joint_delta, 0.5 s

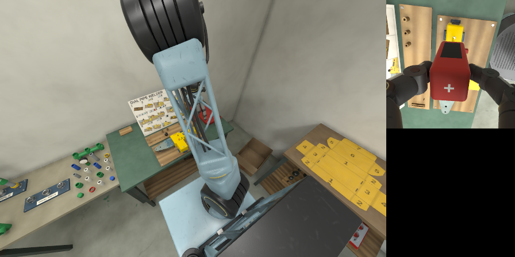R joints -22 24 -48 120 25 44 133, 582 -174 251, 5 -2 -100, -99 -9 -5, 35, tips 0 -30 175, 30 95 176, 0 28 177, -30 94 177. Torso joints 539. Base. Camera 6 164 875, 55 -32 -77, -51 -86 0

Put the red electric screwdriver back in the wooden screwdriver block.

R560579522369534571505485t500526490i500500500m500459481r500500500
